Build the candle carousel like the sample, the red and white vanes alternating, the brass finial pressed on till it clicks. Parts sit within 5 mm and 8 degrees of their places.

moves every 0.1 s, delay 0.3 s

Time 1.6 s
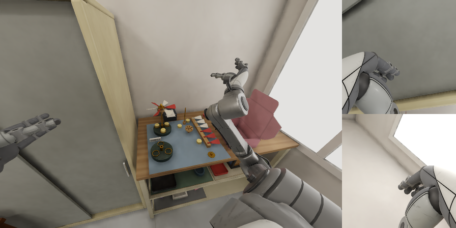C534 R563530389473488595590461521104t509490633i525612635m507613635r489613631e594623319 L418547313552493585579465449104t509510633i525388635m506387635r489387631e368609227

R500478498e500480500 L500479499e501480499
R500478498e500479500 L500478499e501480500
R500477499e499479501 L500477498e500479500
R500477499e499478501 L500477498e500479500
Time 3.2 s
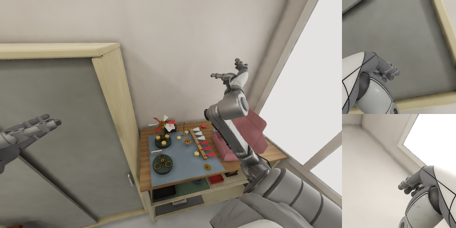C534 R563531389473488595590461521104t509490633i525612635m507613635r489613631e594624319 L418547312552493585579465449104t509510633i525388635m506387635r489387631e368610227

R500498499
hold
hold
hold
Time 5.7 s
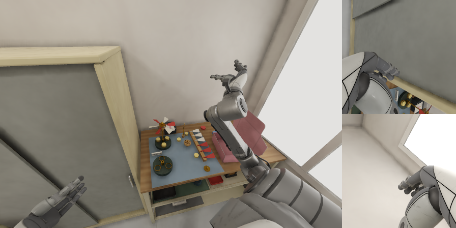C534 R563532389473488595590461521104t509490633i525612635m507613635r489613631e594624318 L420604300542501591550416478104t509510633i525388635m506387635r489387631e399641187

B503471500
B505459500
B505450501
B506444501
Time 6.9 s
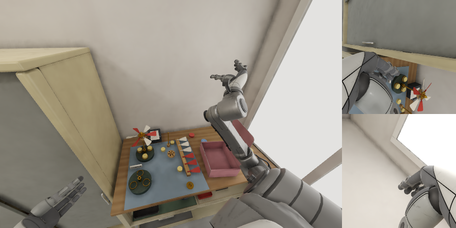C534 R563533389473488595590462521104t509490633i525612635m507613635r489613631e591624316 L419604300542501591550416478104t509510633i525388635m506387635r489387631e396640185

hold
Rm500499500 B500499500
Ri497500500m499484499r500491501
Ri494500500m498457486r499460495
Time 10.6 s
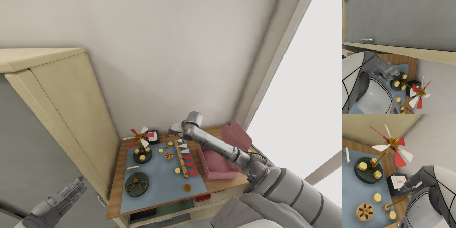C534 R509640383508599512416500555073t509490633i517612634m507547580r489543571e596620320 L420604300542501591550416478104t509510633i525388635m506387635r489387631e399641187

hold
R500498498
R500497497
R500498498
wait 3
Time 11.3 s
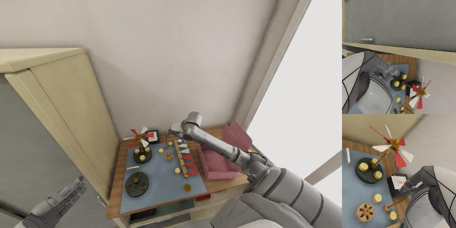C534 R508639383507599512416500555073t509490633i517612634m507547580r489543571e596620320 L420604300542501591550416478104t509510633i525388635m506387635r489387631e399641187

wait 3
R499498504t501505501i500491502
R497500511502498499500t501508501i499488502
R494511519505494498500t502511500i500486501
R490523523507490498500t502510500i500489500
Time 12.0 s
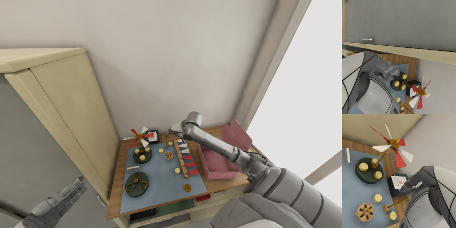C534 R508639383507599512416500555073t509490633i517612634m507547580r489543571e596620321 L420604300542501591550416478104t509510633i525388635m506387635r489387631e399641187

R486530524509488498500t502510500i500490500
R484535522511487498500t502509500i500490500
R482537520512486498500t502510500i500495500
R480538517512486498500t502509500i500496500
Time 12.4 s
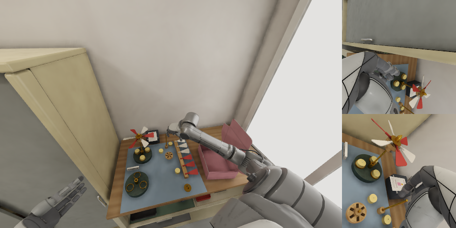C534 R505646392509598519411499546052t511503634i517595636m507547580r489543571e593620323 L420604300542501591550416478104t509510633i525388635m506387635r489387631e399641187

R478539514512486498500t501504500i500497500
R477539512512485498500t501502500
R476539509512485498500t500501500
R475539506511486498500t500502500
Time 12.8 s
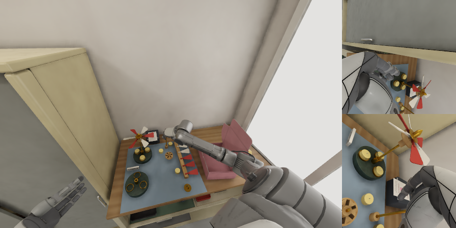C534 R497662401507593536404497527036t513515634i517587636m507547580r489543571e587623324 L420604300542501591550416478104t509510633i525388635m506387635r489387631e399641187

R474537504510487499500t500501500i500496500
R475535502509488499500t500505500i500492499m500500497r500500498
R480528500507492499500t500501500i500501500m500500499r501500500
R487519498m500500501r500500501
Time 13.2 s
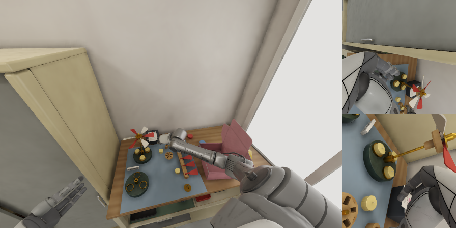C534 R487678406501586551400498506033t513516634i517585636m507547580r489543571e579626325 L420604300542501591550416478104t509510633i525388635m506387635r489387631e399641187

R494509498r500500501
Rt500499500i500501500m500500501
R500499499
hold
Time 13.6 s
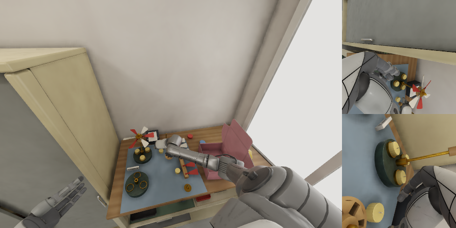C534 R479689407497582557400499496032t513518634i517584636m507547580r489543571e571630325 L420604300542501591550416478104t509510633i525388635m506387635r489387631e399641187

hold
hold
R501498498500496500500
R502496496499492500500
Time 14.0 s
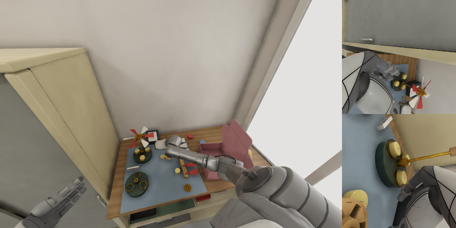C534 R479689407497582557400499496032t513517634i517585636m507547580r489543571e570630325 L420604300542501591550416478104t509510633i525388635m506387635r489387631e399641187

R503496494499488499500e512478520
R504497493498484499500e512470525
R505498493498482499500e510463530
R505498493497482499500e506459532
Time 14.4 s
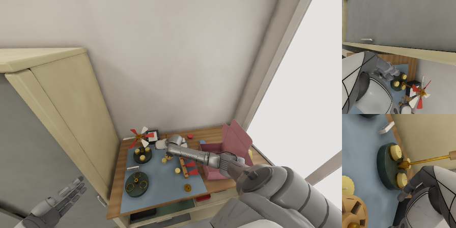C534 R479689406493582556401499489032t513517634i517585636m507547580r489543571e572627328 L420604300542501591550416478104t509510633i525388635m506387635r489387631e399641187

R506499493497482498500
R506499493497481498500
R505499493497481499500
R504498493497481499500
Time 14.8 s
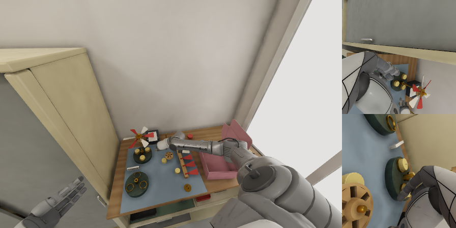C534 R480689403481584551407500464032t513517634i517585636m507547580r489543571e577614338 L420604300542501591550416478104t509510633i525388635m506387635r489387631e399641187

R503498492497481499500
R503498492497480499500
R503499493497480498500
R503499493497481498500
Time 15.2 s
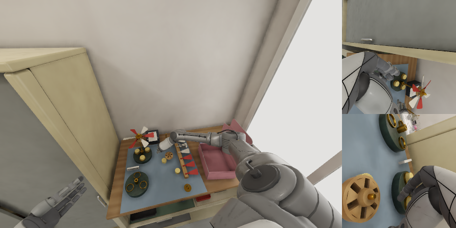C534 R482689401469585542420501440032t513517634i517585636m507547580r489543571e576606344 L420604300542501591550416478104t509510633i525388635m506387635r489387631e399641187

R502500493497483499500
R502500493498484499500
R503501492498488499500
R503500493499492499500
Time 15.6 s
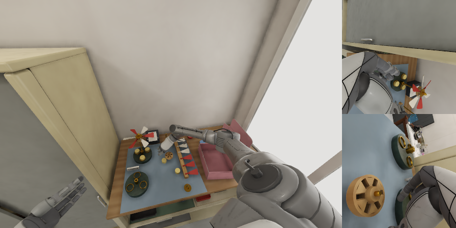C534 R483689397461587529439499420032t513517634i517585636m507547580r489543571e569606346 L420604300542501591550416478104t509510633i525388635m506387635r489387631e399641187

R502500494
hold
hold
hold
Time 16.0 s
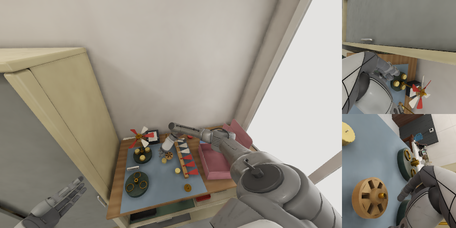C534 R484690395458588521453498412032t513517634i517585636m507547580r489543571e564606347 L420604300542501591550416478104t509510633i525388635m506387635r489387631e399641187

R499497498500504500500e502497502
R499495498500508500500
R499494497500512500500
R497494496500515500500
R496494495501517500500
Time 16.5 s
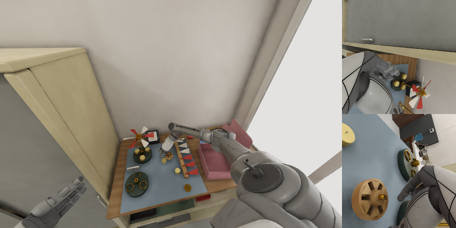C534 R484690394458588522451498413032t513517634i517585636m507547580r489543571e565606348 L420604300542501591550416478104t509510633i525388635m506387635r489387631e399641187

R496495494501518500500
R495496495500518500500
R495496495500518501500
R495496495501519501500e511494499
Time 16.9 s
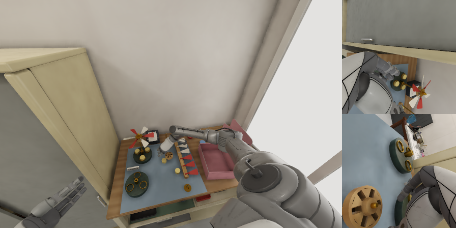C534 R483688394464589530434499425032t513517634i517585636m507547580r489543571e573605346 L420604300542501591550416478104t509510633i525388635m506387635r489387631e399641187

R495497493501519500500e509497498
R494497493500518500500
R494498492500518501500
R494498493501518501500
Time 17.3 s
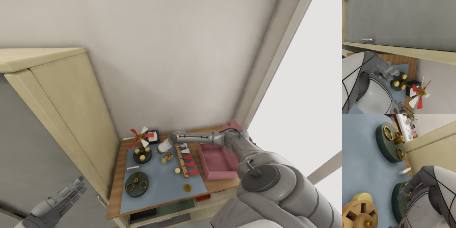C534 R481687392474589539416499446032t513517634i517585636m507547580r489543571e579603345 L420604300542501591550416478104t509510633i525388635m506387635r489387631e399641187

R495499493501519501500
R496499494501519501500
R498500494501519500500
R499500494501519499500
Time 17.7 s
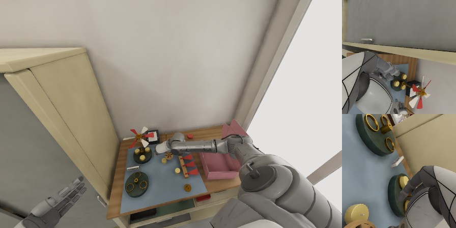C534 R479686390485589544405499470032t513517634i517585636m507547580r489543571e582610339 L420604300542501591550416478104t509510633i525388635m506387635r489387631e399641187

R500501494501519499500
R502502495501520500500
R503502496501520500500
R504502496501519499500
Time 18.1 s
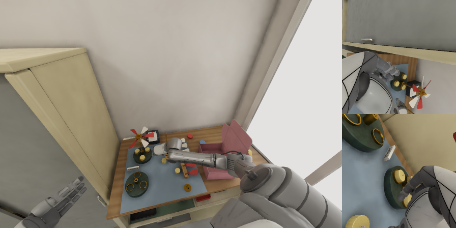C534 R478685388497589546400498496032t513517634i517585636m507547580r489543571e580626326 L420604300542501591550416478104t509510633i525388635m506387635r489387631e399641187

R504502497500519499500
R505503498500519499500
R506503498501519499500
R506502498501519499500
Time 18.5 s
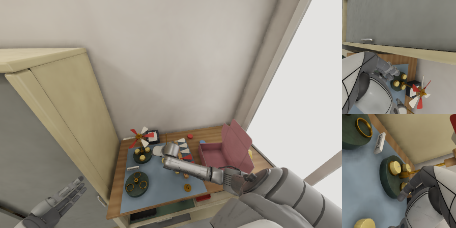C534 R479686386509588546403498524032t513517634i517585636m507547580r489543571e573638313 L420604300542501591550416478104t509510633i525388635m506387635r489387631e399641187

R505502499500519499500
R505503499500519499500
R505503499500519499500
R506502499500518499500
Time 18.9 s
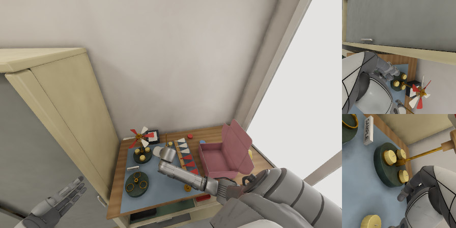C534 R482687386521588541413498550032t513517634i517585636m507547580r489543571e564645304 L420604300542501591550416478104t509510633i525388635m506387635r489387631e399641187

R506502500500516499500
R506504500500512499500
R506505500500507499500
R505503500500504499500
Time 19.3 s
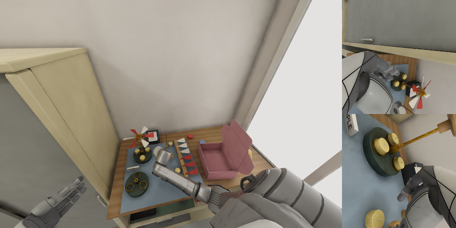C534 R484688386532589534430498571032t513517634i517585636m507547580r489543571e555648298 L420604300542501591550416478104t509510633i525388635m506387635r489387631e399641187

hold
hold
hold
hold
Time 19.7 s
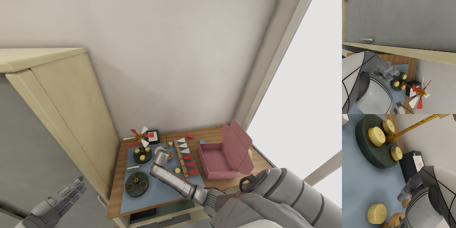C534 R487690386537588529440499580032t513517634i517585636m507547580r489543571e551649296 L420604300542501591550416478104t509510633i525388635m506387635r489387631e399641187

hold
R501500500
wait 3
R502510500
R502521501
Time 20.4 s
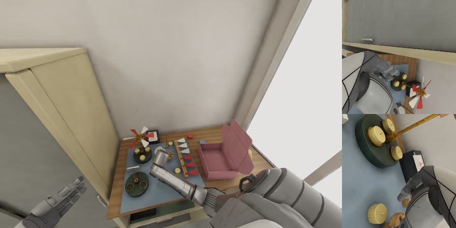C534 R487690386537588529440499580032t513517634i517585636m507547580r489543571e550649296 L420604300542501591550416478104t509510633i525388635m506387635r489387631e399641187

R502524501
R501520500501499501500
R501512499
R501504499
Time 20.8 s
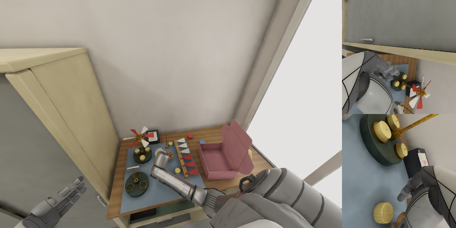C534 R487696386537588529440499580032t513517634i517585636m507547580r489543571e550649296 L420604300542501591550416478104t509510633i525388635m506387635r489387631e399641187

hold
hold
Rt500502500i499498500
Rt501505500i500495500
Rt501508500i500492500
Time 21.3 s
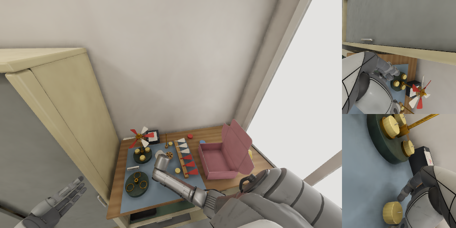C534 R487700386536588530439498579032t513517634i517585636m507547580r489543571e550650295 L420604300542501591550416478104t509510633i525388635m506387635r489387631e399641187

Rt502510500i500490500
Rt500501500i500497500
Rt500506499i500493499m500500498r500500498
Rt501511498i502488497m500500496r500500497
Rt501513497i502486496r500500497
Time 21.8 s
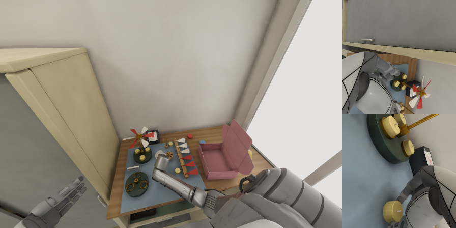C534 R487700386536588530439498579020t514526634i516576636m507547580r489543571e550650295 L420604300542501591550416478104t509510633i525388635m506387635r489387631e399641187

Rt501514497i502486497m500500497r500500497
R501495499t501514497m500500497r500500497
R499491498t501514497m500500497r500500497
R491488493500498500500t501514497m500500497r500500497
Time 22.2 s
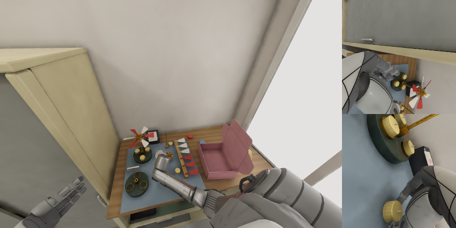C534 R487700386536588530439498579018t515526634i517573635m507547576r489543568e550650295 L420604300542501591550416478104t509510633i525388635m506387635r489387631e399641187

R481486486500495500500t501514497m500500497r500501497e496500502
R470484478500491500500t501514497m500500497r500501497
R463485472500486500500t501514497m500500497
R459486469500484500500t501514497m500501497r500501498
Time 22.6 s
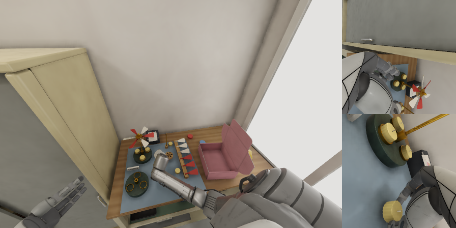C534 R484697384536588531437498578018t515526634i517574635m507547573r489543564e550650295 L420604300542501591550416478104t509510633i525388635m506387635r489387631e399641187

R458488468500484500500t501514497e491499502
R457490467499484500500t501514497m500501498r500501499e496496514
R459492468499484500500t501514497r500502499e495495516
R461493469499484501500t501514497
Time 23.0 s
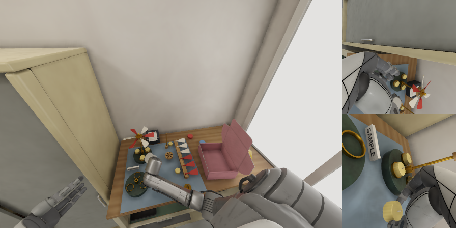C534 R468691373529588538423498564018t515526634i517574635m507548569r489545561e547650294 L420604300542501591550416478104t509510633i525388635m506387635r489387631e399641187

R463494471499486501500t501514497
R472498477499491500500t501514497e489496508
R481502484500495500500e494495513
R492503493e498496510
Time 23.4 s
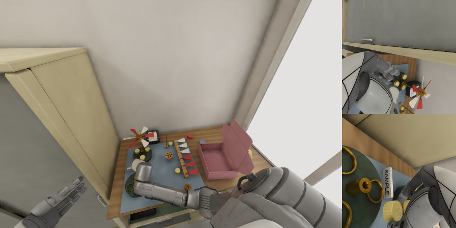C534 R450687360520588543410498544018t515526634i517574635m507548567r489547560e544649298 L420604300542501591550416478104t509510633i525388635m506387635r489387631e399641187

hold
hold
hold
R502504499499500501500
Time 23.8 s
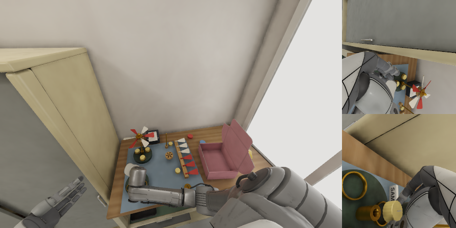C534 R442688355517588544408499538018t515526634i517574635m507548567r489547560e541648301 L420604300542501591550416478104t509510633i525388635m506387635r489387631e399641188

R503510499
R503512500
R502509500
R501505500
